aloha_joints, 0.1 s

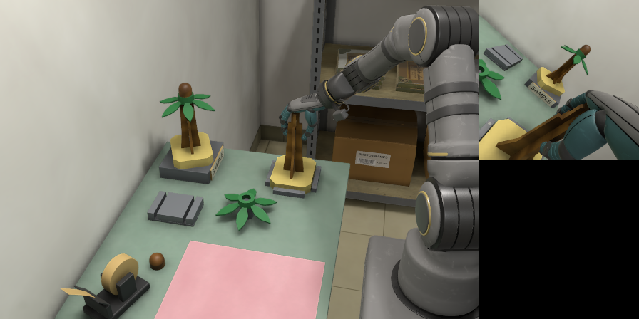R joints 76 35 11 99 60 38 -105, 361 -397 890, 15 0 -99, 97 -16 15, 29, tips 13 18 105, 18 61 106, 4 59 105. Torso joints 530. Base. Camera 205 640 1586, 22 -78 -59, -97 -25 -3
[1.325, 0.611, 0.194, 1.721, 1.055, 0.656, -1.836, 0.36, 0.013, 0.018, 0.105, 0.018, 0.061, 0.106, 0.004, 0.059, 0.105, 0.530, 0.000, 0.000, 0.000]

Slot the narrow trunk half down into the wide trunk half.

[1.332, 0.639, 0.205, 1.723, 1.074, 0.637, -1.871, 0.18, 0.014, 0.023, 0.104, 0.018, 0.057, 0.105, 0.004, 0.059, 0.105, 0.530, 0.000, 0.000, 0.000]
